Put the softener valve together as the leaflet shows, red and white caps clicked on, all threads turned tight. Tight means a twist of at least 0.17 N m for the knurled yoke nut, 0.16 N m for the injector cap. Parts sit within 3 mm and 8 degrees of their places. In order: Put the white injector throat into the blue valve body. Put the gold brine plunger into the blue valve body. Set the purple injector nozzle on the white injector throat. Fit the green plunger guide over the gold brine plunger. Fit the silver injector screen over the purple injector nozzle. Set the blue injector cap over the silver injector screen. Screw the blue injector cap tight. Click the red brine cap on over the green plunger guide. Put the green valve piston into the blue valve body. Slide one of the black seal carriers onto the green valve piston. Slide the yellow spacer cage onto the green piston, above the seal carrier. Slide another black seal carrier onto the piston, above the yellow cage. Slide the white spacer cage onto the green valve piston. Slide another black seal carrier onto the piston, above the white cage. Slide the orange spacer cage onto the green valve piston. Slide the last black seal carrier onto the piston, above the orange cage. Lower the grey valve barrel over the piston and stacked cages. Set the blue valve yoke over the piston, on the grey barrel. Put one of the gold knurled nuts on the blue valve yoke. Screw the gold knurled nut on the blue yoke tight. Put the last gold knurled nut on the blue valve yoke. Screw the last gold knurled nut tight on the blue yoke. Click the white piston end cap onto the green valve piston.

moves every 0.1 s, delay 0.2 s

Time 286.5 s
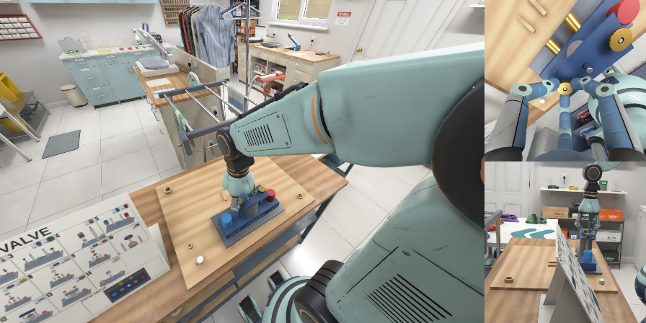C544 R498619323500600500571500430019t500482645i515509646m485508646e542511263

Rt500507497i492497496m509494495
Rt500502499i497499499m503498499
R500499500500497500500t500499500i501500500m499501500
R500499500500479500500t500498500i502501500m498501500
R500500501500459500500
R500500501500450500500
R500500500500448500500t500501500
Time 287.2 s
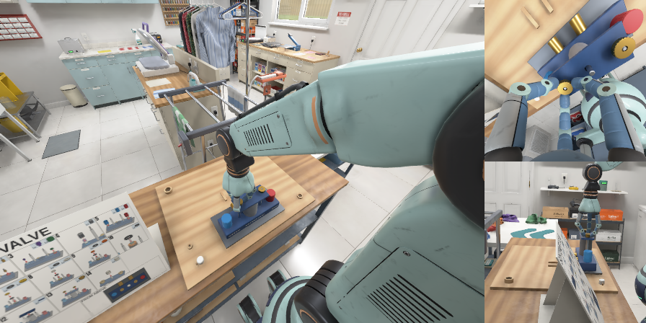C544 R498619323500600500585500447024t500479646i517510646m483509646e542511263

R500500500500447500500
R500500500500447500500
R500500500500448500500
R500500500499447500500
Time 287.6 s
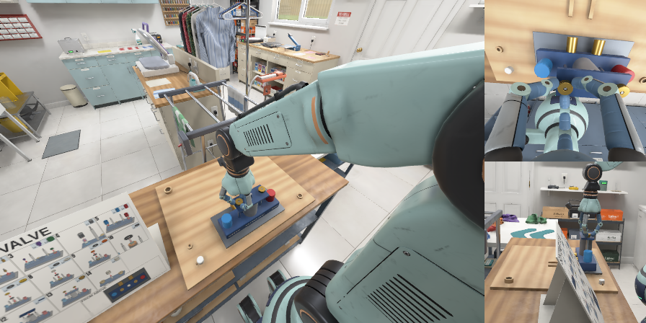C544 R498619323500600500597500523024t500480646i518510646m482509646e542511263

R500500500499448500500
R500500500500447500500
R500500500500448500500
R500500500500448500500
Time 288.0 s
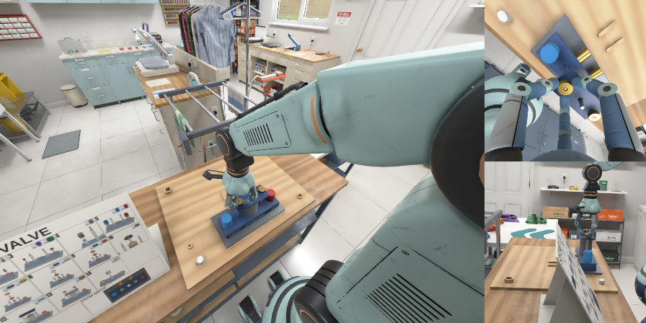C544 R498619323500600500553500585024t500480646i518510646m482509646e542511263

R500500500500447500500
R500500500499447500500
R500500500499448500500
R500500500500448500500
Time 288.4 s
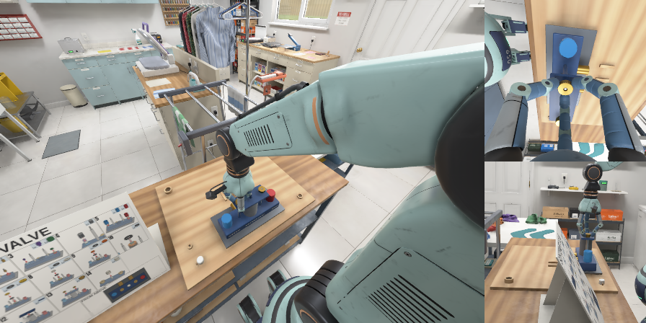C544 R498619323500600500476500597024t500480646i518510646m482509646e542511263

R500500500500448500500
R500500500500448500500
R500500500500447500500
R500500500500447500500
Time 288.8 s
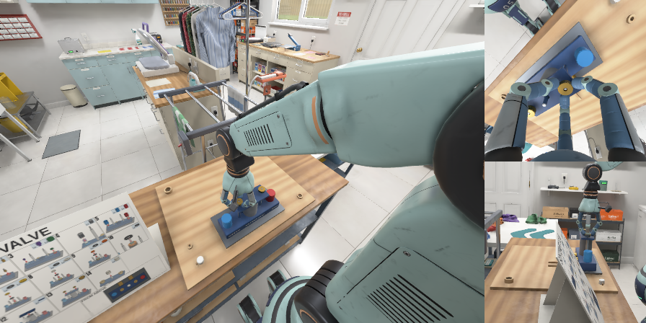C544 R498619323500600500415500552024t500480646i518510646m482509646e542511263

R500500500500447500500
R500500500500448500500
R500500500500448500500
R500500500500447500500
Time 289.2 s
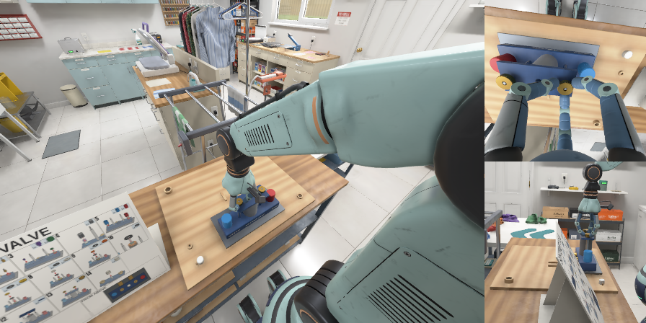C544 R498619323499600500403500475024t500480646i518510646m482509646e542511263

R500500500500447500500
R500500500500448500500
R500500500500448500500
R500500500500447500500t500499500m500501500
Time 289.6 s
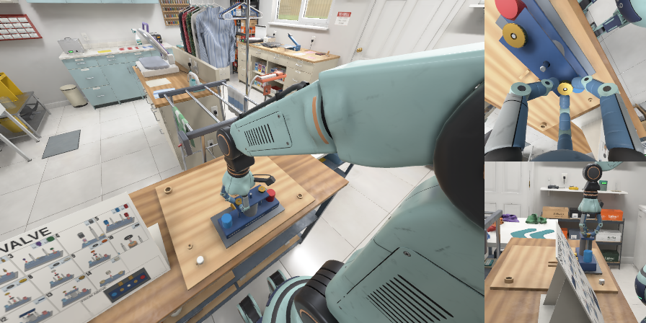C544 R498619323499600500449500414024t500480646i518510646m482509646e542511263

R500500500500447500500t500498501i501500501m499501501
R500500500500451500500t500503501i497498501m503499501
R500500500500470500500
R500500500500489500500t500501500i499499500m501500500
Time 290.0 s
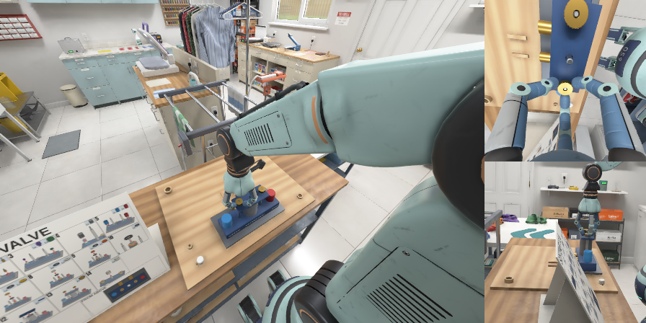C544 R498619323499600500525500403026t500479646i518510646m482510646e542511263

R500500500500498500500t500503498i494497497m506497497
Rt500508496i489494494m512494494
Rt500510495i487492492m514493492
hold
R500500500500503500500
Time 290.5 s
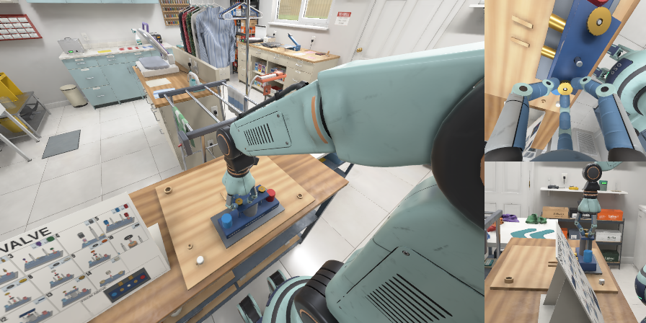C544 R498619323500600500542500409021t500481646i516509646m484509647e542511263

R500499500500522500500i488492494
R500499500500542500500m513494494
R500499500500550500500i487494494m512492494
R500499500500552500500
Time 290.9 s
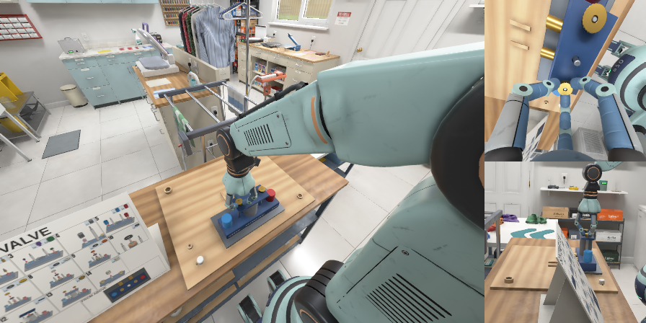C544 R498619323500600500536500407019t500482646i515509646m485509646e542511263

R500499500500553500500
R500499500500552500500
R500499500500553500500
R500499500500553500500i486495493m510491494
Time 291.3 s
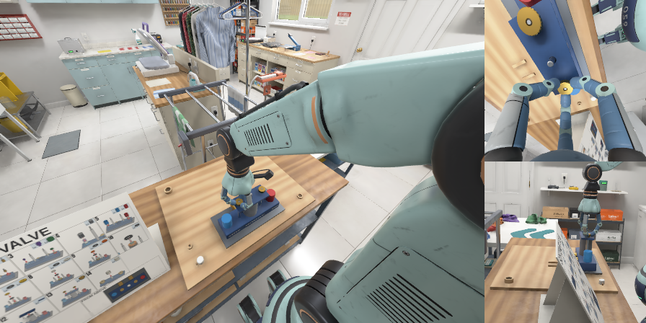C544 R498619323499600500454500411019t500482646i516508646m485509646e542511263

R500499499500552500500
R500499499500553500500
R500499500500553500500
R500499500500553500500
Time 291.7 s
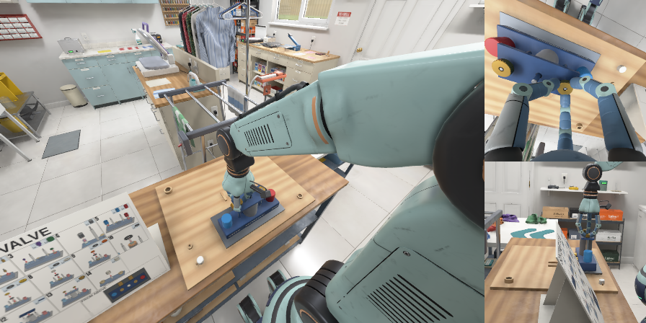C544 R498619323499600500405499470019t500482646i516508646m485508646e542511263

R500499500500552500500
R500499500500552500500
R500499500500552500500
R500499500500553500500
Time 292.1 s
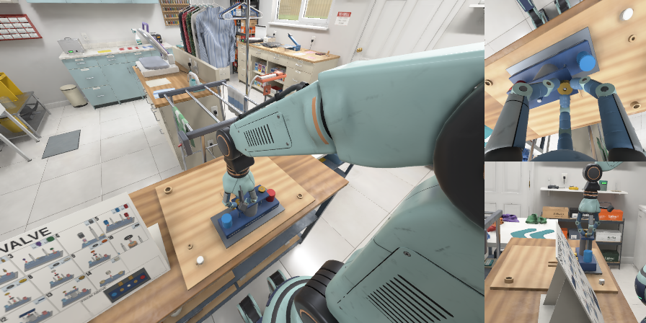C544 R498619323499600500408499538019t500482646i516508646m485508646e542511263

R500499499500553500500
R500499499500552500500
R500499500500553500500
R500499500500553500500
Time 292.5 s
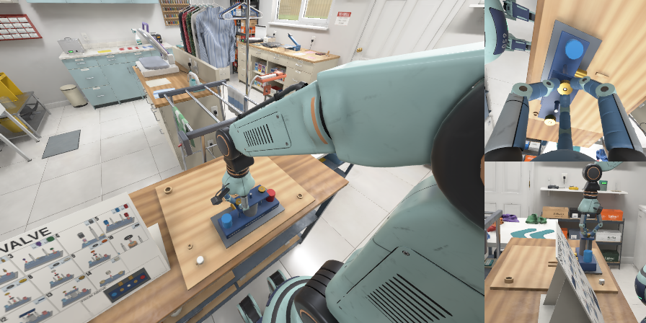C544 R498619323500600500471500596020t500482646i515508646m484508646e542511263

R500499500500552500500
R500499500500552500500
R500499499501553500500
R500499499501553500500
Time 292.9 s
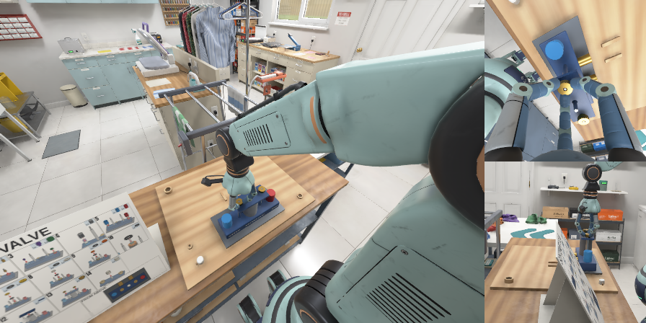C544 R498619323500600500547500588020t500482646i515509646m484508646e541511263

R500499500500553500500
R500499500500553500500
R500499500500553500500
R500499500501552500500
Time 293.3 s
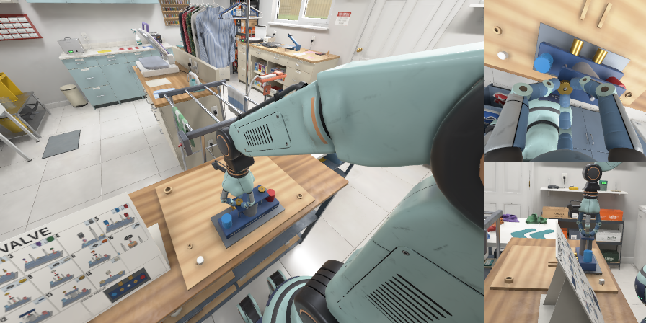C544 R498619323500600500596500528020t500482646i515509646m485508646e541511263

R500499500501553500500
R500499500500549500500
R500499500500530500500
R500499500500511500500
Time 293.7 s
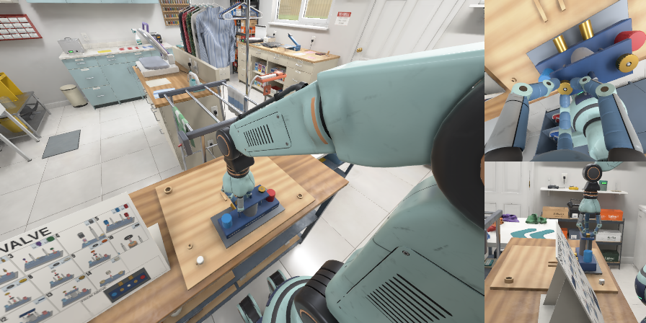C544 R498619323500600500587500451020t500482646i515509646m485508646e542511263

hold
hold
hold
hold
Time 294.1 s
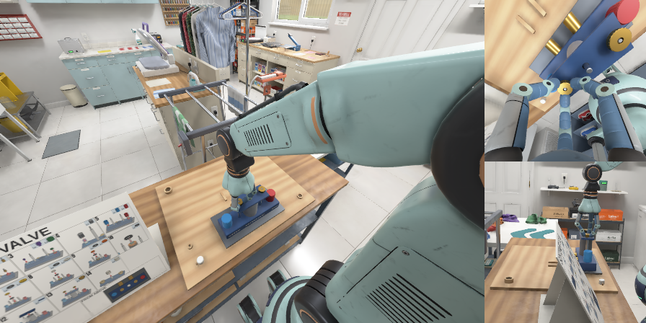C544 R498619323500600500571500429020t500482646i515509646m484508646e542511263

R500498500
hold
R500498500
Ri488494494m511491493
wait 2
Rt500505498i494497497m506496497
R500498500500497500500t500501500i499500500m500501500
R500498500500479500500t500498500i502501500m498501500
R500499500500459500500t500497500i502501500m498501500
R500499500500449500500
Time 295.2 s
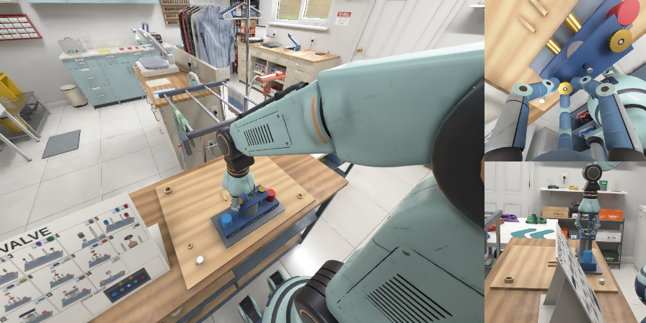C544 R498619323500600500575500434022t500481646i517509647m483509647e542511263

R500500500500448500500t500499500
R500500500500448500500i501501500m498501500
R500500500500447500500t500499500i501501500
R500500500500447500500i501501500m499501500
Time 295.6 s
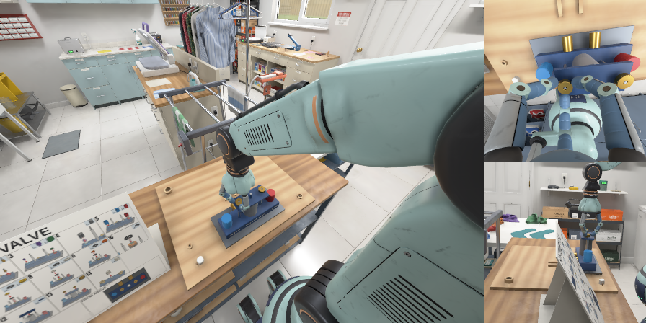C544 R498619323500600500600500501026t500479646i518510646m482510647e542511263

R500500500500448500500i501501500m499501500
R500500500499448500500
R500500500499447500500
R500501500500448500500
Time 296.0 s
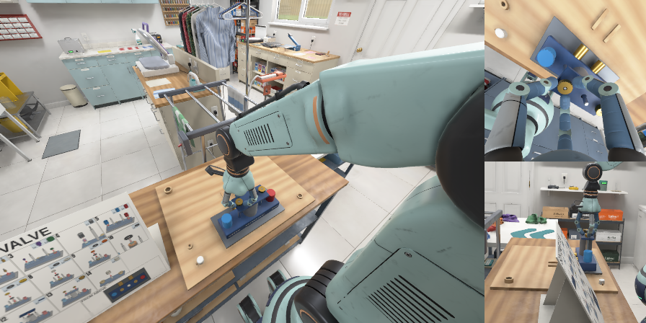C544 R498619323500600500569500572029t500478646i519511646m480511647e542511263

R500500500500447500500
R500500500500448500500
R500500500500448500500
R500500500500448500500
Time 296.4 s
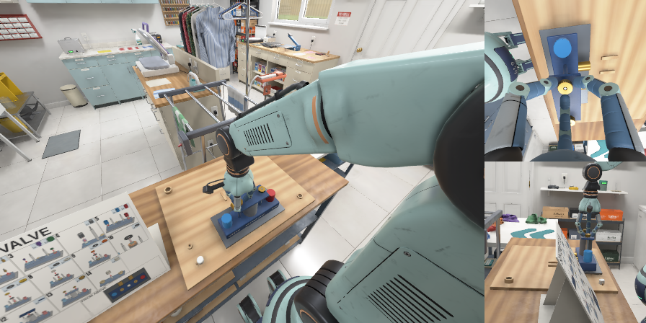C544 R498619323500600500497500600029t500478646i520511646m480511647e542511263

R500500500500448500500
R500500500500447500500
R500500500499448500500
R500500500500448500500
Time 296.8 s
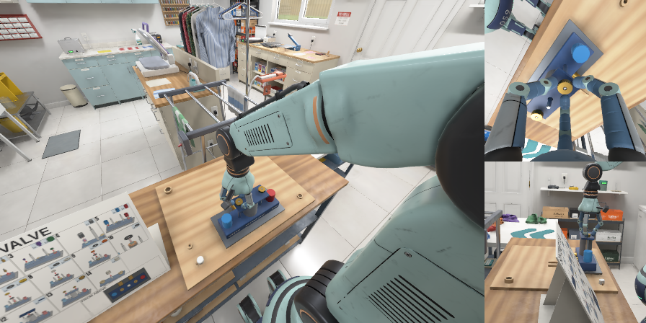C544 R498619323499600500427499568029t500478646i520511646m480511647e542511263

R500500500500448500500
R500500500500448500500
R500500500500448500500
R500501500500447500500
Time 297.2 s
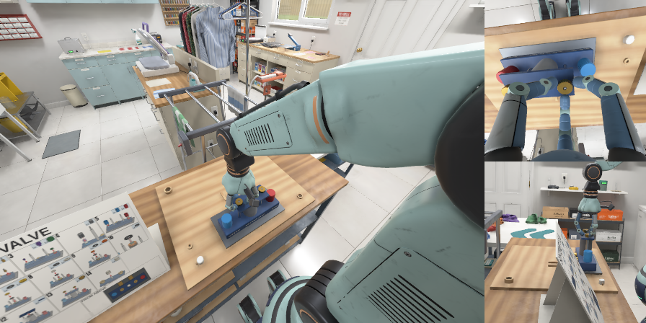C544 R498619323499600500400499507029t500478646i520511646m480511647e542511263

R500501500500447500500
R500501500500448500500
R500501500500448500500
R500501500500447500500
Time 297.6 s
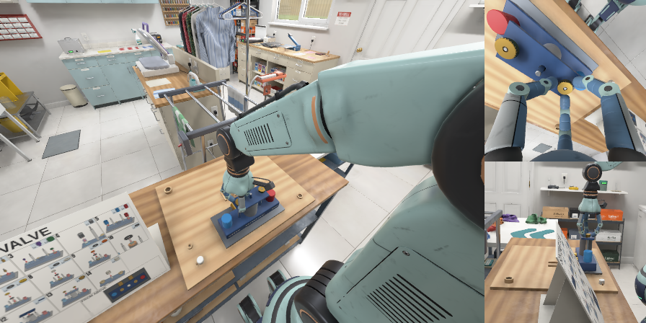C544 R498619323499600500425499434029t500478646i520511646m480511647e542511263

R500501500500447500500
R500501500500448500500
R500500500500452500500
R500500500500469500500
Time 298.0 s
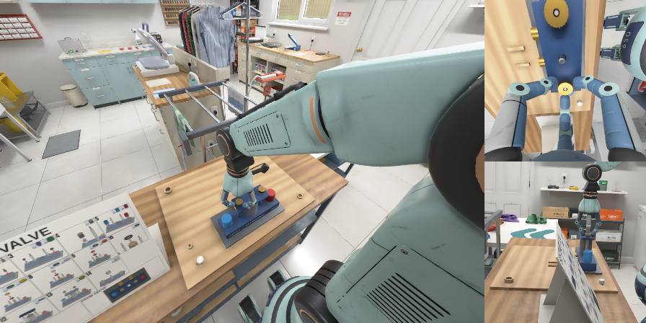C544 R498619323500600500504500400029t500478646i520511646m480511647e541511263

hold
hold
Rt500504500i496498500m504498500
hold
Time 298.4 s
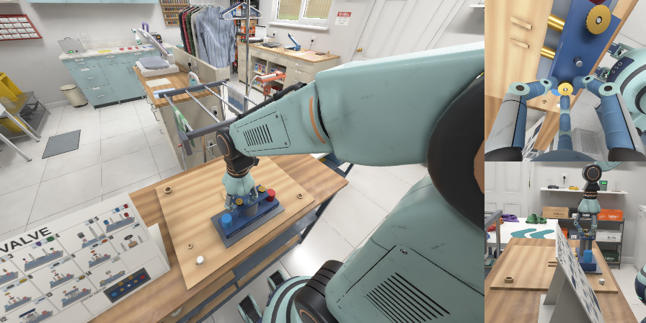C544 R498620323500600500540500408029t500478646i520511646m480511647e541511263

Rt500504500i496498500m504498500
Ri500499500m505498500
Rt500503499i495497498m505497498
Rt500512494i484491491m516491491
Rt500516492i478488487m521488487
